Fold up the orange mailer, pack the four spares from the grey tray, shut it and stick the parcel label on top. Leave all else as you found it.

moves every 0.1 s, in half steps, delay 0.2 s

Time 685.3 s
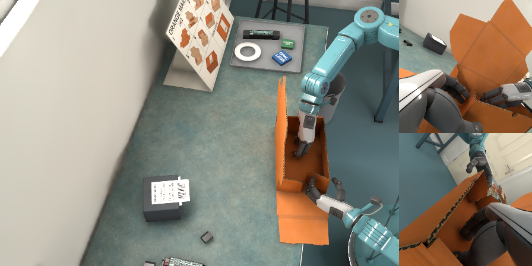C553 R565828468473596499493497400031t514523624i521569625m504568624e624765544 L580820429500524597600500500047t515483624i521421625m504421625e663825344

L490504455t500493499i500506499m500504499
L496504456497498507500t500501500i500501500m500501500
L509504459495498522500t500498501i500504501m500505501e512452444
L518502461494496534500t499493501i500509501m500510501e513442440
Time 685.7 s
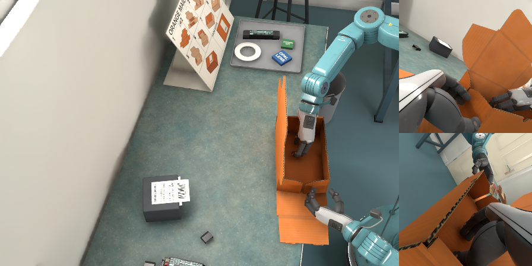C553 R565828468473596499493497400031t514523624i521569625m504568624e624765544 L578820419499525597600501500035t516476623i521427625m504425624e662819333

L514506464493494532500i500511500m500512500e527462467
L509508469492494528500t500493499i500506499m500503499e553504516
L511504475494496526500t500501500i500502500m500501500e573536559
L511502475494496528500t500499500i500502500m500501500e578542578
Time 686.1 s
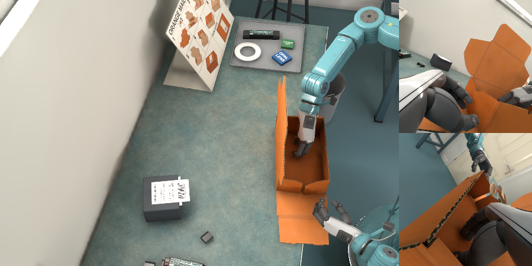C553 R565828468473596499493497400031t514523624i521569625m504568624e624765544 L581821411490529595597522503019t515470624i521436625m504435625e665809323

L514506464492496535500t501488496i499509497m500506498
L520510454488494544500t500498500i500501500m500503500
L524516451487492550500t501495498i500504499m500502499e556528598
L524520451487492552500t500506502i500496502m500499501e533518570
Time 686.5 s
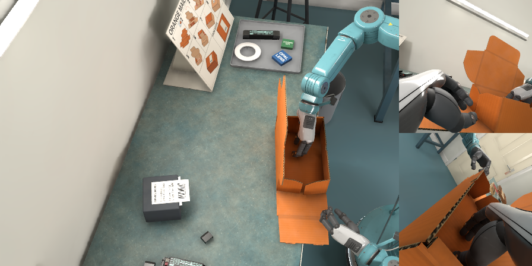C553 R565828468473596499493497400031t514523624i521569625m504568624e624765544 L584821403480530593589545504008t515464622i521442624m504438624e681816338

L519524450489494552500t500499500i500501500m500501500e515512546
L518528453487494550500t499504502i500497501m500500501e499514539
L515532458487492550500e487520540
L510538465487492550500t500503501
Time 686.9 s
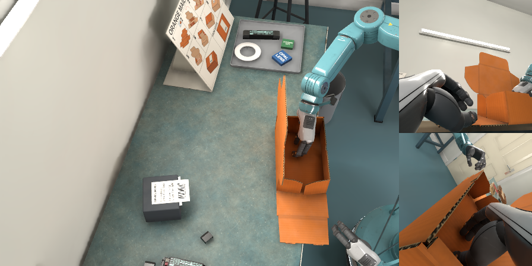C553 R565828468473596499493497400031t514523624i521569625m504568624e624765544 L589825392464527589566575504011t515465623i521440625m504438625e690820354

L502546475487494550500
L493554487487494550500
L487562495487494548500
L480562501486494546500
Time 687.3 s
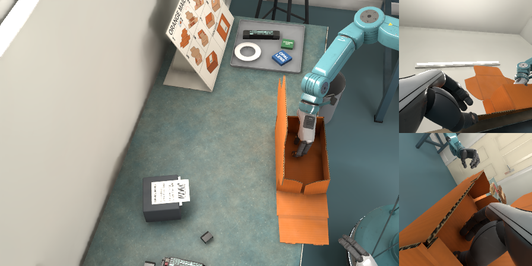C553 R565828468473596499493497400031t514523624i521569625m504568624e624765544 L591833385449519584533594499015t515468625i521438625m504438625e685825363

L462546505488496538500
L443528509492498527500
L431512512
L433502511
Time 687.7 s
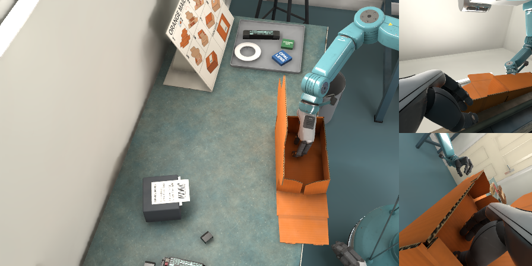C553 R565828468473596499493497400031t514523624i521569625m504568624e624765544 L586843385441507580502600493015t515469625i521438625m504438625e670831366

L454498507498500499500
hold
L494502501
Lm500499500
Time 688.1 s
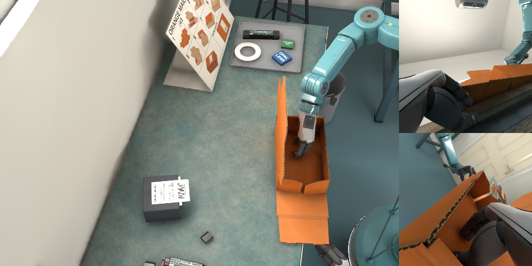C553 R565828468473596499493497400031t514523624i521569625m504568624e624765544 L575843387441506580499600491015t515469625i521438625m504438625e657833366

L498500500
L498488499e508498492
L495474495t500502500i500498500m500498500
L495464497t500503500i500497500m500497500
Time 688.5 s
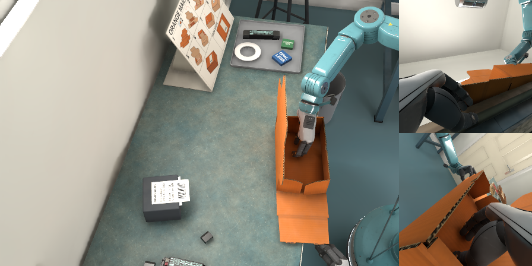C553 R565828468473596499493497400031t514523624i521569625m504568624e624765544 L575843387441507580499600491015t515468625i521438625m504438625e657833366

L496460501t500502500i500498500m500498500
L495454505498502500500t500504500i500496500m500495500
L494448510496502501500t500501500i500498500m500497500
L485444516496506499500t500505500i500495500m500492500
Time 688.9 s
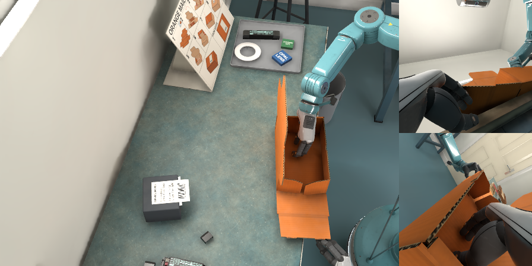C553 R565828468473596499493497400031t514523624i521569625m504568624e624765544 L575835387441507580499600490020t515471625i521436625m504436625e661832365

L477444524498508499500t500502500i500499500m500495501
L470444532498510499500t500506500i500494500m500491501
L470446538496512499500t500502500i500498500m500496501e474500485
L471450542496512499500t500506500i500494500m500491500e473498480
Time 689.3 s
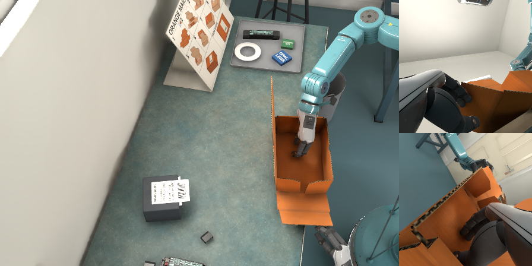C553 R565828468473596499493497400031t514523624i521569625m504568624e624765544 L572823391445510583499599488029t515475625i521432625m504430625e661832364

L472456546498512499500t500502500i500499500m500496500e471494472
L473462551498512499500t500507500i500493500m500494499e468494479
L473468553496510499500t500502500i500495500m500502500e465498492
L477476551496508499500t500507500i500489500m500498500
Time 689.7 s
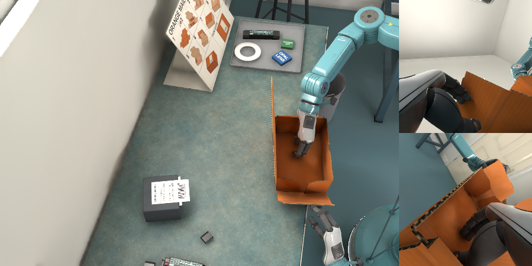C553 R565828468473596499493497400031t514523624i521569625m504568624e624765544 L566812400453513587499599485039t515479625i521428625m504422626e656831360

L480482546498508499500i500491500
L487484548496506499500i500492500
L491486551491502498500
L496492536
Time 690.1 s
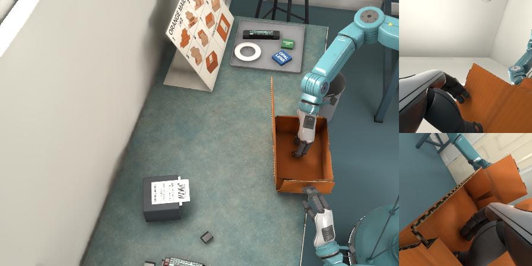C553 R565828468473596499493497400031t514523624i521569625m504568624e624765544 L563807411459515590498598483052t515486625i521418625m504420625e649831360

L497500515i500499500
Li500501500
hold
L497502503498500500500i501502500
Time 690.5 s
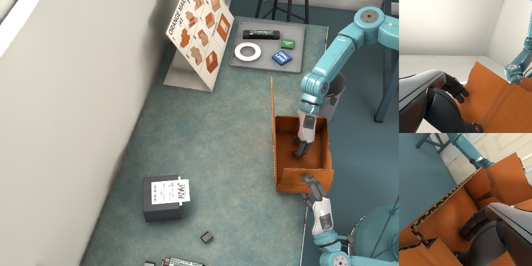C553 R565828468473596499493497400031t514523624i521569625m504568624e624765544 L562805417459518589499598479055t515487625i521415625m504420625e647831361

L497502521490502500500i501503500
L496500544478502501500t500503500i501500500m500497500
L495510548469502501500t501506500i500495500m500493500
L495520540463502500500t500502500i500498500m500497500
L495524530461502501500t500504500i500495500m500496500
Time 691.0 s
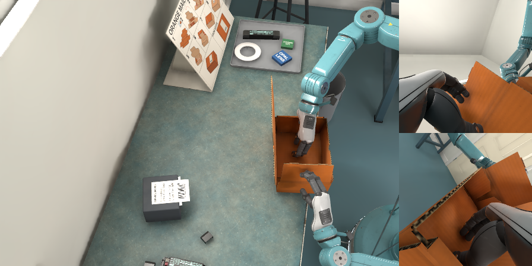C553 R565828468473596499493497400031t514523624i521569625m504568624e624765544 L563805421460525588498596472055t515488625i522417625m504419625e645831360

L496524526459500501500t500501500i500499500m500499500e467476448
L495522524459500501500i500501500m500500499
L494520520459502501500t500498500m500502500
L493518514461502501500t500496500i500506500m500504500
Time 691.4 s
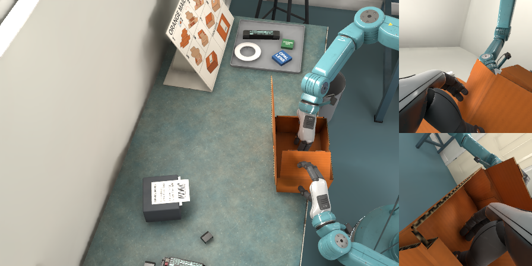C553 R565828468473596499493497400031t514523624i521569625m504568624e624765544 L562810428460548578496584447066t515492625i521410625m504414625e639827351

L494516512462500503500i500507501m500505501
L494516510464498506500t500496500i500507500m500505500
L492514508467494510500t500497500i500501500m500505500
L490514509468492512500t500497500m500505500
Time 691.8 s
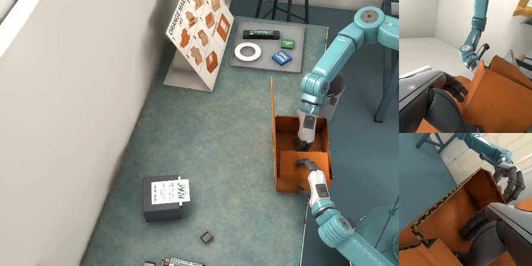C553 R565828468473596499492497400031t514523624i521569625m504568624e624765544 L562814430460568562494566425059t515489625i521412625m504418625e630821343

L488514509466492514500t500495500m500500499
L489514507466494514500t500496500m500499500
L489512505466496514500t500495500
L488512503466496514500t500491499
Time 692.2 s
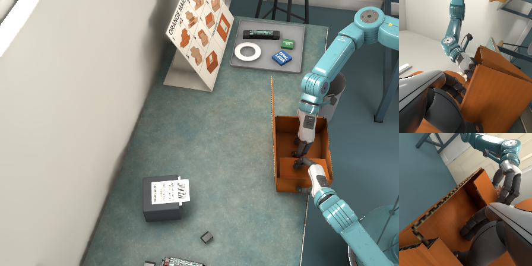C553 R565828468473596499492497400031t514523624i521569625m504568624e624765544 L561816431451576543493545411053t515485625i521413625m504421625e625818343

L488512503466496514500t500496499i500506500m500502499
L490512502470496513500t500498499
L494510499475496514500t500498500i500508501m500504500
L495508497478498509500t500498500i500506500
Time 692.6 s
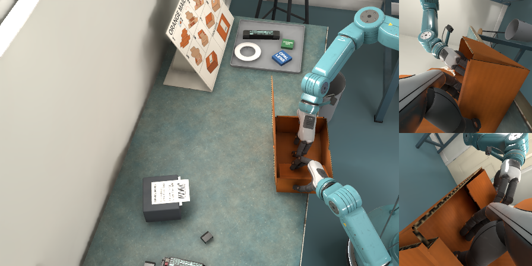C553 R565828468473596499492497400031t514523624i520569625m504568624e624765544 L559818431442578522493522403046t515478624i521412625m504420625e618816345

L495506495480500503500t500498500i500505500m500503500
L495504495485500499500t500498500i500506500m500503500
L495504497490500500500t500497500
L495502497m500502500
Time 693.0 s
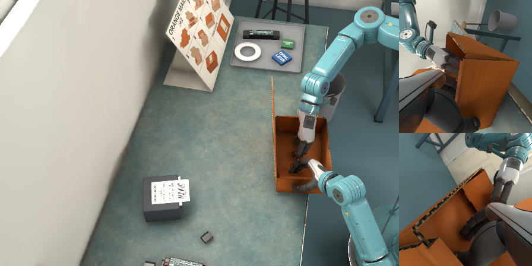C553 R565828468473596499492497400031t514523624i520569625m504568624e624765544 L558819430436576508493505400041t515476624i521417625m504424625e615815348

Lt500497500i499506500m500503500
hold
Lt500498499i500506499m500503499
Lt500498499i500506499m500503499
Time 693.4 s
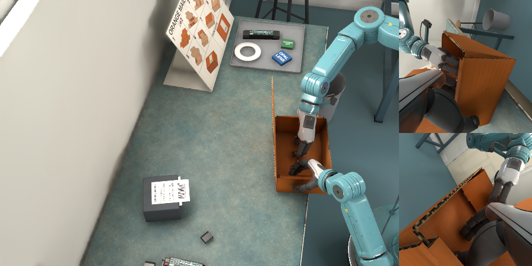C553 R565828468473596499493497400031t514523624i520569625m504568624e624765544 L558819430436576505493500400036t516473624i521419626m504426625e613814348

Lm500503500
L496502501498500499500t500499500m500502500
L494502501492500500500
L494502501486500501500t500499500i500504500
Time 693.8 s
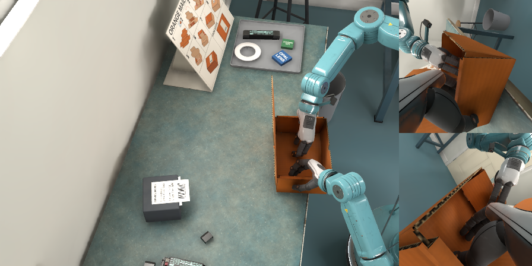C553 R565828468473596499493497400031t514523624i520569625m504568624e624765544 L558819430436576504493500400030t516471623i521422625m504428625e613814348

L494500499490500500500m500502500
L494500499t500499500i500504500
L496506499t500499500
L496516499t500499500i500505500e511508502
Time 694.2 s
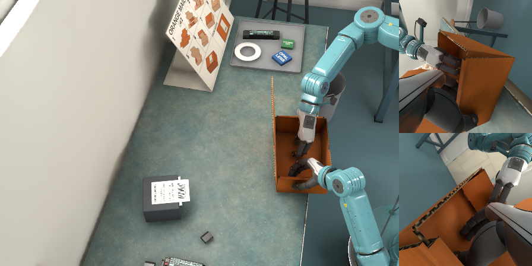C553 R565828468473596499493497400031t514523624i520569625m504568624e624765544 L558818430435576499493493400028t516470623i521423625m504430625e610813350

L496526499t500499500m500502500
L496530501t500498500
L498532500t500498500i500503500m500502500
L498528499t500496499i500504499m500503499
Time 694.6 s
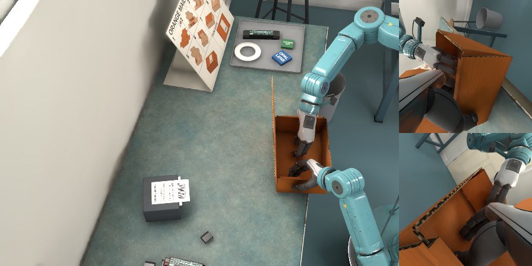C553 R565828468473596499493497400031t514523624i520569625m504568624e624765544 L557820429435576499493493400025t516469623i521426625m504431625e612814350

L496520499t500495499i500505499
L496512501t500494499i500505499m500503499
Lt500494499m500503500
Lt501493499i500504500m500503500
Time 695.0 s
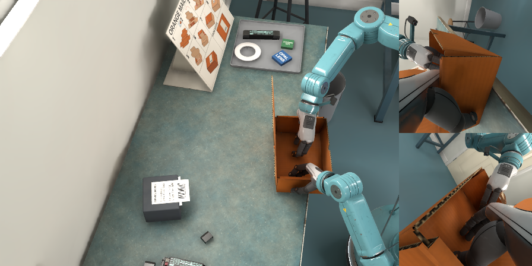C553 R565828468473596499493497400031t514523624i520569625m504568624e624765544 L558825429435576499493493400020t516466623i521430625m504433624e614815349

Lt501492498m500504500
Lt502490497i500506499m500505499
Lt502488496i500507498
Lt502487496i500508498m501506498
Lt502486495
